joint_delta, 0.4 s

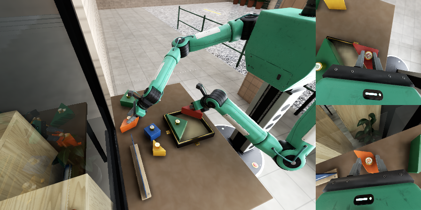R joints 75 17 -100 59 -140 54 79, 848 -155 73, 65 -16 -74, -23 -97 0, 45. L joints 28 13 -48 110 -130 80 -25, 466 -87 99, 4 -64 -77, -100 -7 1, 24. Torso joints 695. Base. Camera 881 412 682, -25 -68 -68, -94 35 0

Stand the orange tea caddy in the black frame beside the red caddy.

R500501500501499501501455 L487503491487491478488477 B500500500
